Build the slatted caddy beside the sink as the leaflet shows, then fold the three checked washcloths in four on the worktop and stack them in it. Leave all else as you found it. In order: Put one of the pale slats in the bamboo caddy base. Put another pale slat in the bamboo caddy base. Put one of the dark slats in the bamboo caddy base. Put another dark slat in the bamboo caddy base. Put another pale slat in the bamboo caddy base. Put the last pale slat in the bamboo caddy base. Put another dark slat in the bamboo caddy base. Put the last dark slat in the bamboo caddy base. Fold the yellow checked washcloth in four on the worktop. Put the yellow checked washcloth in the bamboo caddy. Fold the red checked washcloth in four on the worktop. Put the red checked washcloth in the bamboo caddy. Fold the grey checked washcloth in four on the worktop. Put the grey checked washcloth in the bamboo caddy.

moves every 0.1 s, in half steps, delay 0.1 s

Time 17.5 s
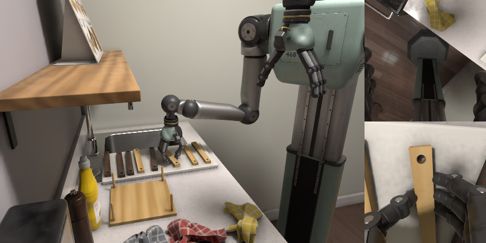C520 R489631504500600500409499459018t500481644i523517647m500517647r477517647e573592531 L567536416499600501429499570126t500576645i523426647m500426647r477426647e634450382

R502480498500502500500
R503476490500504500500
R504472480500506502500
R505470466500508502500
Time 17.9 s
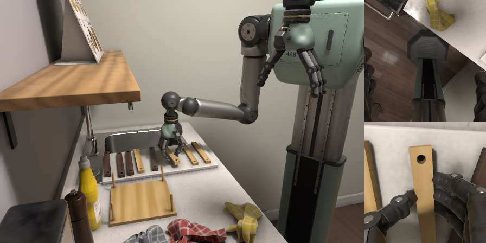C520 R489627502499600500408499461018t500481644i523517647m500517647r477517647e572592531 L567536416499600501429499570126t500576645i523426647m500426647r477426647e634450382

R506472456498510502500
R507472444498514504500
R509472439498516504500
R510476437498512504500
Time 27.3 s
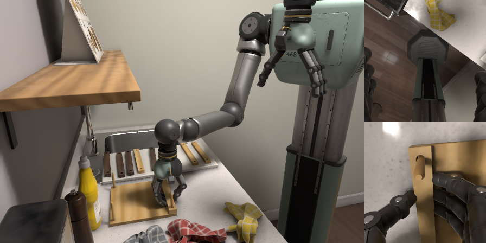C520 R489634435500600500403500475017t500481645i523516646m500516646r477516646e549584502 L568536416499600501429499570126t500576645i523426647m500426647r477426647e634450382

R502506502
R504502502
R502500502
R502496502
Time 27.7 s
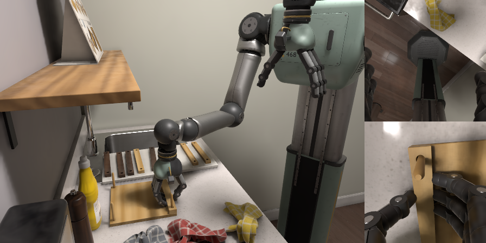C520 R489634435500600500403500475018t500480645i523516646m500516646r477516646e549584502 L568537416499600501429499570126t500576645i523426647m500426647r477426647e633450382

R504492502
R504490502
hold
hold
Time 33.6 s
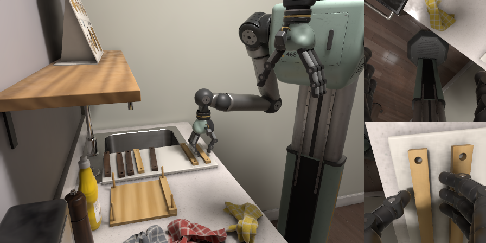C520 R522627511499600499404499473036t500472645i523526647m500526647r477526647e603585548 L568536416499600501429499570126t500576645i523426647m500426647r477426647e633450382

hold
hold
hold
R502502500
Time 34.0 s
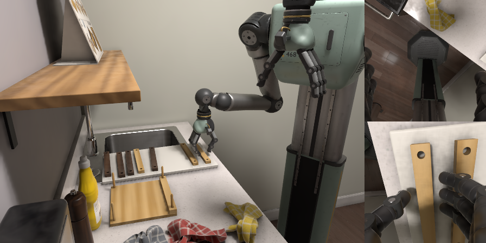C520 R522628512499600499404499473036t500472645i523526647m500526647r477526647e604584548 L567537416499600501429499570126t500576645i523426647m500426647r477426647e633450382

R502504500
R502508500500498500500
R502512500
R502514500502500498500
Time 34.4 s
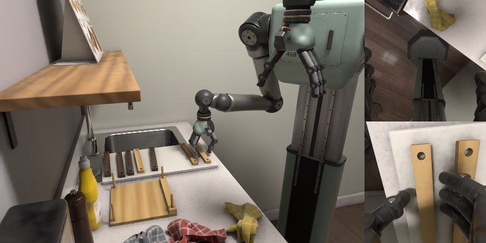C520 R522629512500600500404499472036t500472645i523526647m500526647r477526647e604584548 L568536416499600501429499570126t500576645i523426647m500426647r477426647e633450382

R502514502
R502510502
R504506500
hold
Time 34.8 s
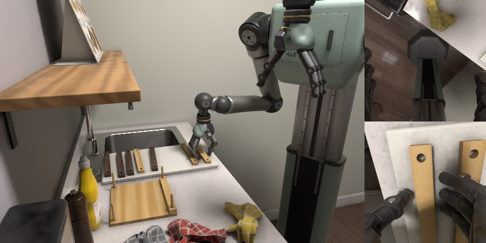C520 R522632512500600501404501472036t500472645i523526647m500526647r477526647e604584548 L567536416499600501429499570126t500576645i523426647m500426647r477426647e633450382

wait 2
Rt500503500i500496500m500496500r500496500
Rt500505500i500495500m500495500r500495500
Rt500505500i500495500m500495500r500495500
Rt500505500i500495500m500495500r500495500
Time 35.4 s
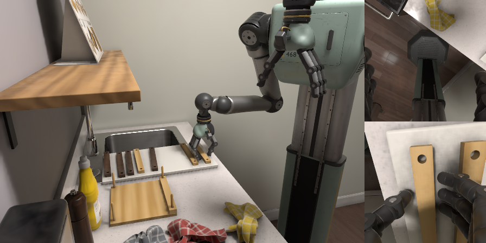C520 R523632512500600501404501472031t500474645i523523647m500523647r477523647e604584548 L568536416499600501429499570126t500576645i523426647m500426647r477426647e633450382

Rt500505500i500495500m500495500r500495500
Rt500505500i500495500m500495500r500495500
Rt500505500i500495500m500495500r500495500
Rt500501500i500499500m500499500r500499500
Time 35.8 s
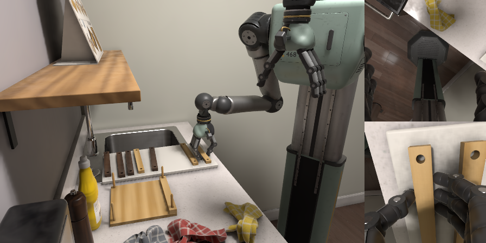C520 R523632512500600500404500472021t500479646i523517647m500517647r477517647e604584548 L568536416499600501429499570126t500576645i523426647m500426647r477426647e633450382

Rt500511496i500495498m500495498r500495498
Rt500522490i500489495m500489495r500489495
Rt500528486i500485494m500485494r500485494
hold
Rt500527487
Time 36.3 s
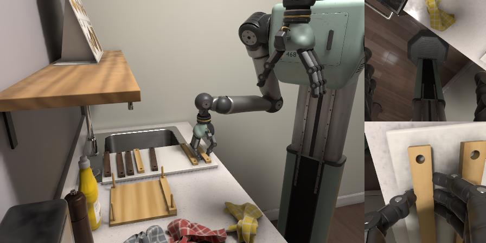C520 R523632512500600500404501472018t500480645i523516646m500516646r477516646e604584548 L568536416499600501429499570126t500576645i523426647m500426647r477426647e633450382

hold
Rr500485494
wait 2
R500496502
R500492502
R502486500
R502480500
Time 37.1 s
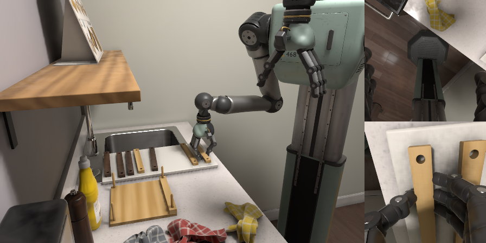C520 R523631512500600500404501472018t500481644i523516646m500516646r477516646e604584548 L568536416499600501429499570126t500576645i523426647m500426647r477426647e633450382

R498478500500496500500
R494478497500490500500
R489480493500482502500
R483484488500476502500
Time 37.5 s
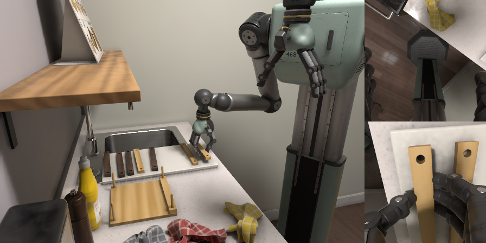C520 R522627512500600500405500469018t500481644i523516646m500516646r477516646e602585548 L568536416499600501429499570126t500576645i523426647m500426647r477426647e633450382

R477486486500470502500
R473490486500466502500
R471490483502464504500
R473490484502464504500
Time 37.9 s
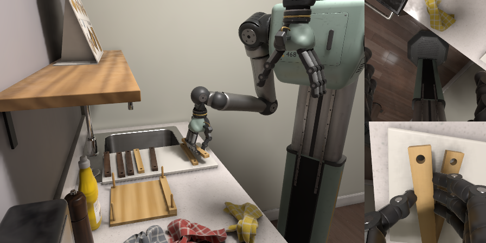C520 R517625509499600500414499449018t500481644i523516646m500516646r477516646e597587546 L567536416499600501429499570126t500576645i523426647m500426647r477426647e633450382

R473490484500462502500
R471490483500464502500
R473492484500464504500
R473492484500464504500
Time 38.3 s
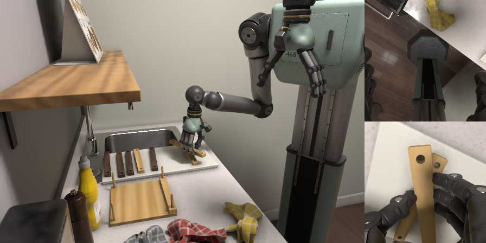C520 R510623505497600500431498427018t500481644i523516646m500516646r477516646e591589542 L568536416499600501429499570126t500576645i523426647m500426647r477426647e633450382

R473490484500464502500
R473490484502464502500
R471490483502462504500
R473490484500464504500
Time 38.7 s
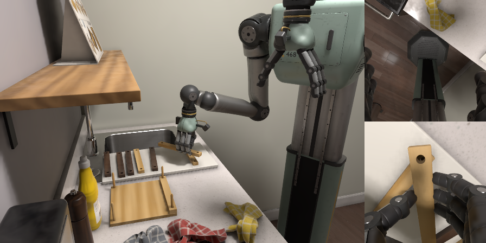C520 R504621501495600500454497411018t500481644i523516646m500516646r477516646e585591537 L568536416499600501429499570126t500576645i523426647m500426647r477426647e633450382

R473490484500464504500
R475492484502464502500
R475492484502464502500
R476492482502462502500
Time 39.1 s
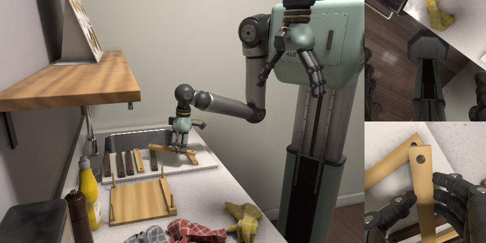C520 R498620497493600499479497402018t500481644i523516646m500516646r477516646e580592532 L568536416499600501429499570126t500576645i523426647m500426647r477426647e634450382

R476494480502462500500
R476494482502464500500
R478494482502464502500
R478492482502464502500
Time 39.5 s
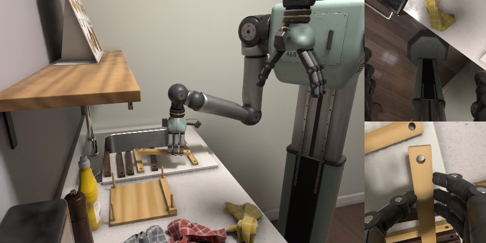C520 R492619493494600498508499400018t500481644i523516646m500516646r477516646e574592527 L567536416499600501429499570126t500576645i523426647m500426647r477426647e634450382

R478494482502464500500
R478494480502464500500
R478494480502464502500
R478492482502464502500
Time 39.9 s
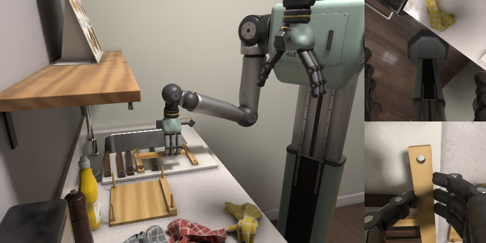C520 R487618489494600498534500406018t500481644i523516646m500516646r477516646e569591522 L568536416499600501429499570126t500576645i523426647m500426647r477426647e634450382

R478492482502464500500
R478494480502464500500
R478494482502464500500
R476494482502462502500
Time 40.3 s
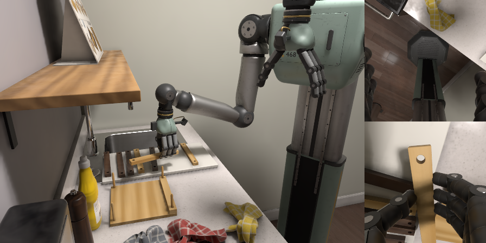C520 R481617484494600498561502421018t500481644i523516646m500516646r477516646e562590515 L567536416499600501429499570126t500576645i523426647m500426647r477426647e634450382

R476492480502462502500
R478492480502464500500
R478492482502464500500
R478494482500464502500
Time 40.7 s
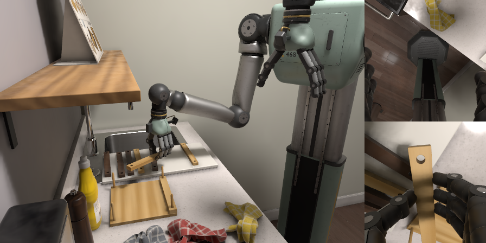C520 R476616480495600498579503439018t500481644i523516646m500516646r477516646e557589512 L567536416499600501429499570126t500576645i523426647m500426647r477426647e634450382

R478494482500464502500
R478494480502464500500
R478494476502464500500
R478496474502464500500
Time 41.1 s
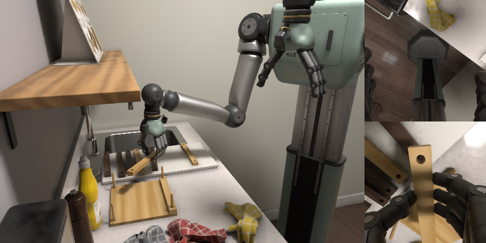C520 R470615475495600498593504463018t500481644i523516646m500516646r477516646e552586507 L568536416499600501429499570126t500576645i523426647m500426647r477426647e634450382

R478496472502464500500
R479496468502464500500
R479498466502464500500
R479498464502464500500
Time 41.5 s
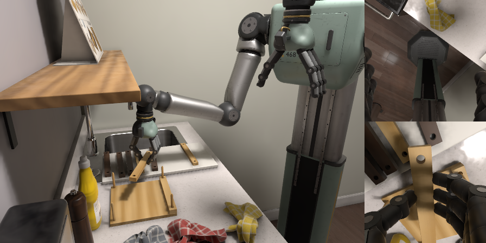C520 R465615469496600498599504489018t500481644i523516646m500516646r477516646e546583503 L567536416499600501429499570126t500576645i523426647m500426647r477426647e634450382

R479498464500466498500
R479498464500468498500
R479498466500474500500
R477498466500482500500
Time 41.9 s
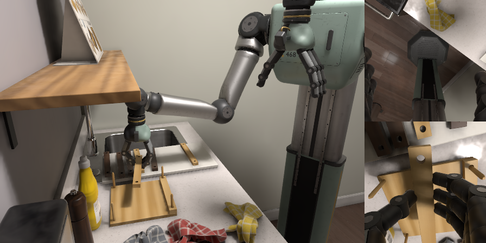C520 R460615461498600499599502515018t500481644i523516646m500516646r477516646e539579499 L567536416499600501429499570126t500576645i523426647m500426647r477426647e634450382

R475500466500490500500
R473500467
R473500467500498500500
R473500465
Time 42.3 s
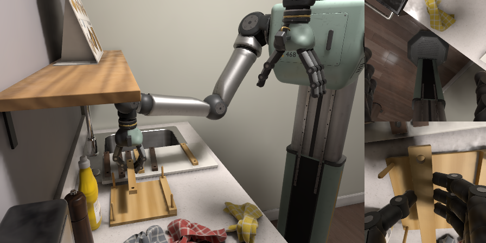C520 R454616453498600499597502524018t500481644i523516646m500516646r477516646e531573496 L567536416499600501429499570126t500576645i523426647m500426647r477426647e634450382

R477500470500500500500
R480500476
R487498485
R493496491
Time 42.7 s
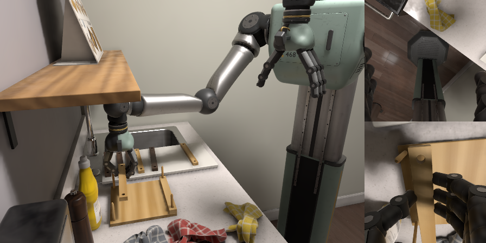C520 R448616446499600500597501525018t500481644i523516646m500516646r477516646e522566494 L567537416499600501429499570126t500576645i523426647m500426647r477426647e634450382

R499496494500500500500
hold
hold
R504498502498500500500
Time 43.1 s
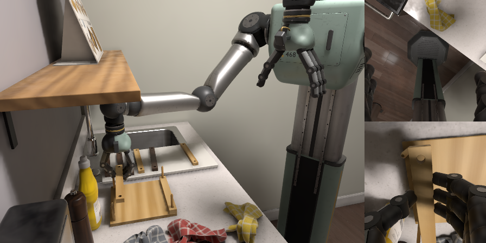C520 R447616445499600500597500525018t500481644i523516646m500516646r477516646e521565494 L567536416499600501429499570126t500576645i523426647m500426647r477426647e634450382

hold
hold
R502496500
hold
hold
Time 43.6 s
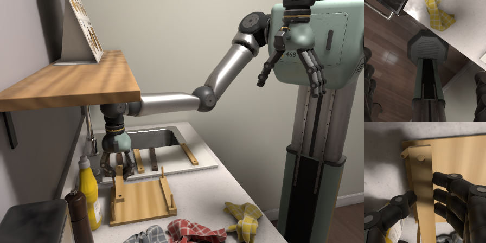C520 R447616445500600499597500525018t500481644i523516646m500516646r477516646e522565494 L567536416499600501429499570126t500576645i523426647m500426647r477426647e634450382

R500498500
R496498500
R492498499
R490498499
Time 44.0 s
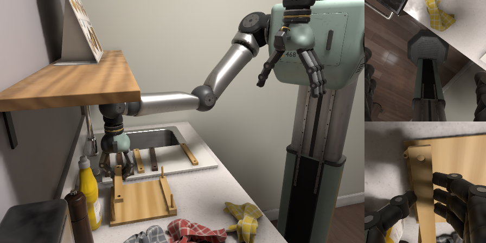C520 R446617445500600499597500525018t500481644i523516646m500516646r477516646e521565494 L567536416499600501429499570126t500576645i523426647m500426647r477426647e634450382

R486498497502500500500
R486498497
R488498499
R494500499
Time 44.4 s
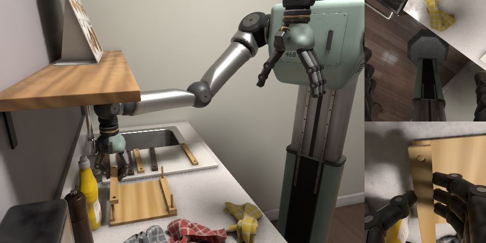C520 R442617444500600501597500525018t500481644i523516646m500516646r477516646e517560493 L567537416499600501429499570126t500576645i523426647m500426647r477426647e634450382

R496496500
R498496500
hold
hold
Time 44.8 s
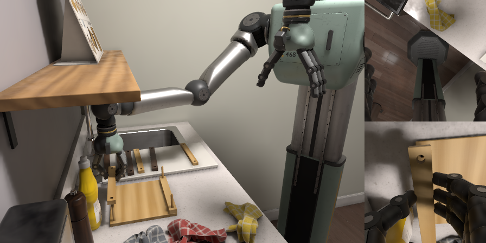C520 R441617444500600500597500525018t500481644i523516646m500516646r477516646e515559493 L567536416499600501429499570126t500576645i523426647m500426647r477426647e634450382

hold
hold
hold
R506496501
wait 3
R504498500
R504500500
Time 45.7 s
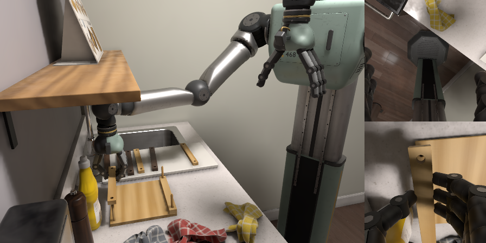C520 R441617444500600500597500525018t500481644i523516646m500516646r477516646e516559493 L567536416499600501429499570126t500576645i523426647m500426647r477426647e634450382

R504502502
R504504502
R504506502
R504508500
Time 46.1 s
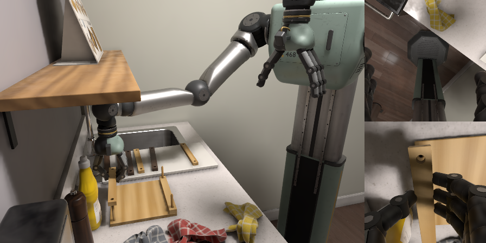C520 R442618444500600501597500525018t500481644i523516646m500516646r477516646e516559493 L567536416499600501429499570126t500576645i523426647m500426647r477426647e634450382

R502508500
R502508502
R504508502
R504508502
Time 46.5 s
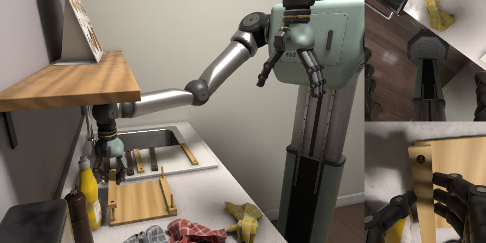C520 R441621444500600501597500525018t500481644i523516646m500516646r477516646e515559494 L567536416499600501429499570126t500576645i523426647m500426647r477426647e634450382

R504506500500502500500
R504504500
R504502502
R504502502
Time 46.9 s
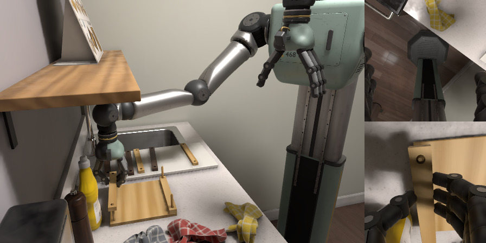C520 R442623444500600501597500524018t500481644i523516646m500516646r477516646e515559494 L567536416499600501429499570126t500576645i523426647m500426647r477426647e634450382

hold
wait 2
R502498500
R502502500
R504506502
